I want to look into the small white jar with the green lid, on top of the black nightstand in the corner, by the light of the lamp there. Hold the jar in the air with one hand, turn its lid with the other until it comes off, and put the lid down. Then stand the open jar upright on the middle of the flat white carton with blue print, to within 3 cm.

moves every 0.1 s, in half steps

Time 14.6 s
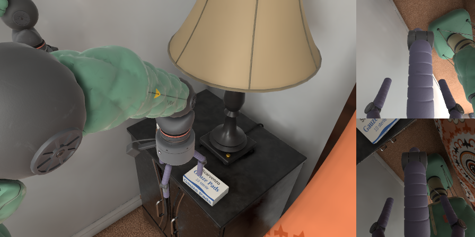C542 R497648352500600500562500421102e468539285 L412626400500600500562500421102e350519358

R499496498 L500496497500500500484
R496496501504500502500 L507500505502498499500
R489492506509500508500 L518504516502496496500
R481488515520500518500 L539512538504492492500
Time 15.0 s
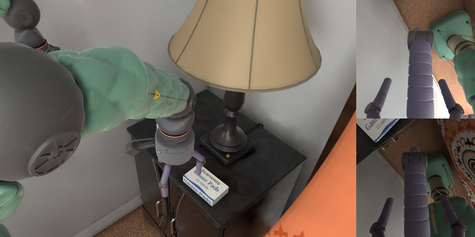C542 R496648353499600502562502421102e468539284 L414627401501600500562500422102e351520359

R473480524532500526500 L559522560505488488500
R466476531539500532500 L576528577509484482500
R461472534543500537500 L582530585509482480500
R459470536544500539500 L588530588511482478500
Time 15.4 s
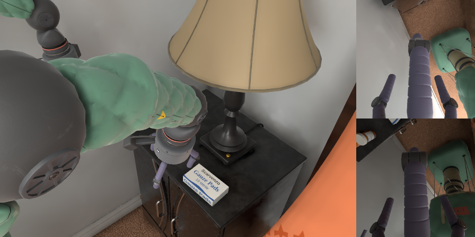C542 R490645359479595524558532425102e470538279 L427632414510599504569496428086e359524367

R459468539546500537500 L586530590509482480500
R461468537546500537500 L587530591509482480500
R459470536547500539500 L587530591509482480500
R459468536547500539500 L589530590511482478500
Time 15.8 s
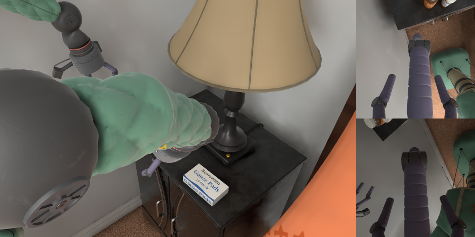C542 R484640364462581544550558436102e473539275 L440637428519598510575492434086e369531376

R459468536547500539500 L589530590512482480500
R459466536547500539500 L587530591512482480500
R459468536547500539500 L587528591511482478500
R462466536546502537500 L586528590511482478500
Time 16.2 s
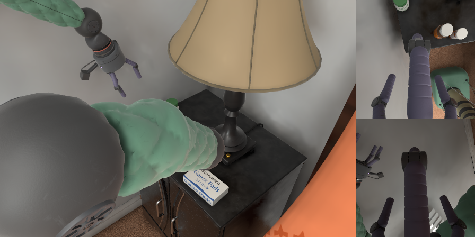C542 R477635372445553565531585458102e477543275 L457644446530594518581485443086e379541385

R463466533544502539500 L586528590511482478500
R463464533544500539500 L586528590511482478500
R464466532547500539500 L587528591509482480500
R464466532546500537500 L586528590510482481500
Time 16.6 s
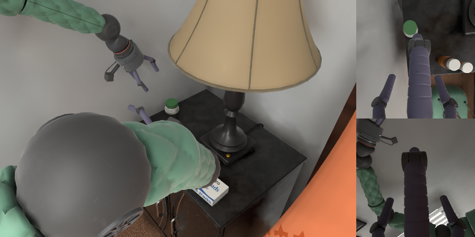C542 R470629378437521575511598482102e481551279 L472649461538589526584478451086e389553392

R464468529545500536500 L584528587510482481500
R468472524538500531500 L570522572509484482500
R476478517529500526500 L553514555507488486500
R484486508518500516500 L532506533505492491500
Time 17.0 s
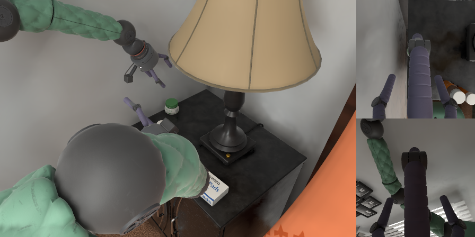C542 R466626382436495577494600502102e483559285 L483654473543584533586473457086e398567396

hold
hold
hold
hold
hold
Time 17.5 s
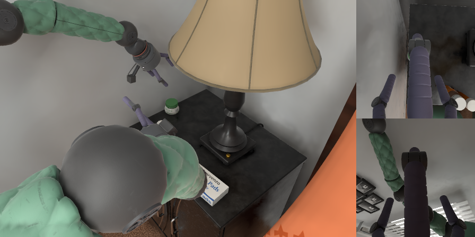C542 R465625383436491576492600504102e483561286 L484654475544583534586472458086e400569397

hold
hold
R497494497 L499492496
R497492497
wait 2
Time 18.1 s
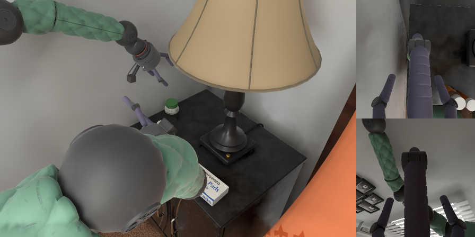C542 R465625382436491576492600504102e483560286 L484654474544583534586472458086e400569397

hold
hold
R499504496e505512503 L497502497e504512502
R499518496e505524503 L497516497e504526502
R499536496e504542505 L497536497e505544503
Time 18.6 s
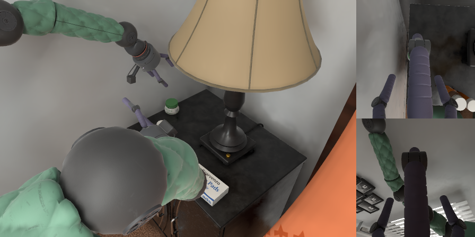C542 R465626382436491576492600505102e483561286 L484655474544583535586472458086e399570397

R499552498e506556508 L500554497e507556505
R499552498e505558506 L500552497e505558503
R499552498e504560505 L500550497e504560502
R500550497e501560502 L499548498e503562500
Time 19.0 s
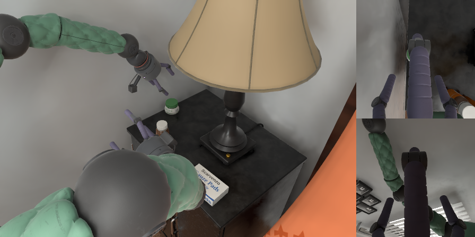C542 R465635382436491576492600504102e484570286 L484664474544583534586472458086e400578397

R497552497e501562502 L497550497e504564502
R500554497e503564503 L499556496e504566502
R499556498e503564503 L500556497e504566502
R500554497e503562503 L500554497e504566502
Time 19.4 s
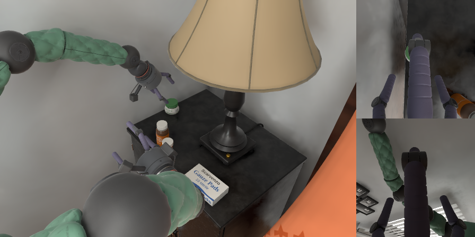C542 R465645382436491576492600504102e484580286 L484674474544583534586472458086e400588397

R500548497e500558500 L499546498e503562500
R500536497e499550498 L499534498e502554499
R499520498 L499518498e503536500
Le504522499
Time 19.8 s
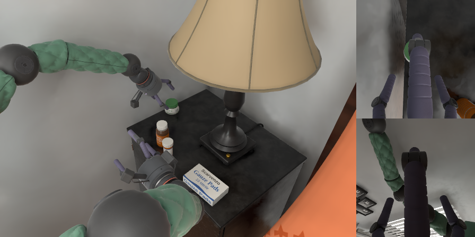C542 R465652382436491576492600504102e483588286 L484682474544583534586472458086e400596397

hold
hold
hold
hold
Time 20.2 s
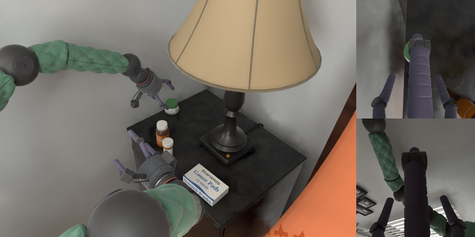C542 R465652382436491576492600504102e483588286 L484681474544583534586472458086e400597397

hold
L504502502502500499500
L511508507
L523518515503500497500
L532524523505502496500
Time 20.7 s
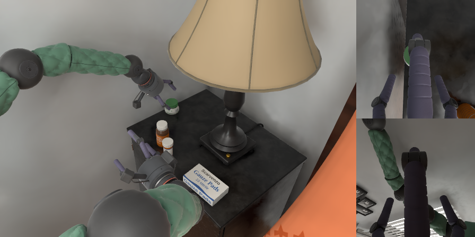C542 R465652382436491576492600504102e483588286 L487684476545582535586472457086e401599397

L537528526503502495500
L536526528505502493500
L528520521
L519514513
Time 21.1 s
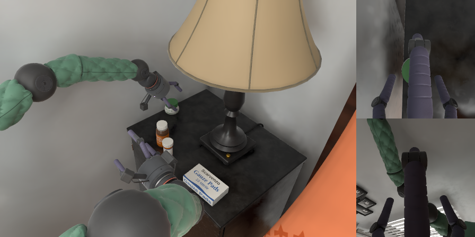C542 R465653382436491576492600504102e483588286 L492688481547581536585470456086e406610398

L511504507
hold
L502498499502500499500
hold
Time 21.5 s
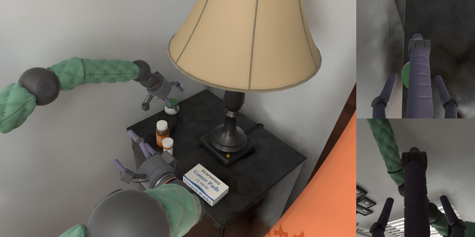C542 R465653382436491576492600504102e483588286 L494689482548580537585470456086e407613398

hold
hold
L499494496500498500460
L499494496500500500460
L500494497500500500460
